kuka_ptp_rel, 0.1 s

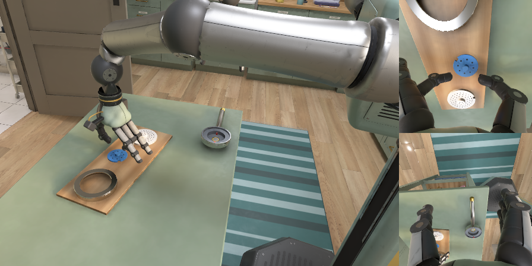R joints 128 43 -133 108 -68 21 -43, 516 -290 976, -1 0 -100, -98 -19 1, 126, tips 0 -75 145, 23 74 147, 0 74 147, -23 74 147. L joints 95 10 -124 50 -67 25 -55, 680 166 845, -1 0 -100, 99 -16 -1, 45, tips 0 32 129, 23 -103 129, 0 -31 131, -23 -101 130. Torso joints 702. Base. Camera 243 717 1364, 27 -78 -56, -93 -36 6

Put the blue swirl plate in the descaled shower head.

L: PTP_REL {A1 -1.08, A2 -0.25, A3 -0.22, A4 -0.72, A5 0.76, A6 -0.31, A7 -0.06}
L: GRIP(33.7)
